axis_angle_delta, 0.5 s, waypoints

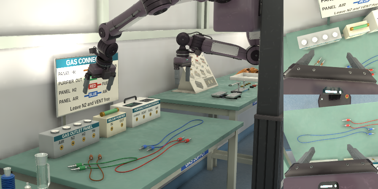R 364 -92 1015, 0 0 -100, 0 100 0, 110. L 554 368 1020, 41 -16 -90, -35 -94 1, 110. Base. Camera -529 1766 1307, 51 -84 -17, -85 -52 0

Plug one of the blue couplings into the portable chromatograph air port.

right position: 1.1 1.1 0.5; rotation: 0.10 -0.61 0.78 4.0
left position: -6.6 13.1 5.7; rotation: 0.04 0.02 -1.00 31.4
base: 0.0 0.0 0.0
